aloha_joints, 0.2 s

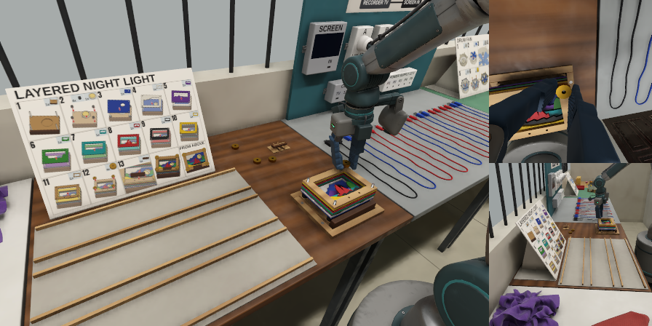R joints 0 11 120 -11 51 -167, 450 -34 84, -3 -14 -99, -10 -98 15, 24. Torso joints 30. Base. Camera -65 399 503, 78 -21 -59, -22 -97 5
[-0.004, 0.194, 2.093, -0.184, 0.895, -2.919, 0.27, 0.030, 0.000, 0.000, 0.000]

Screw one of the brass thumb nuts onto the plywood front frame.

[-0.004, 0.195, 2.091, -0.181, 0.899, -2.832, 0.00, 0.030, 0.000, 0.000, 0.000]
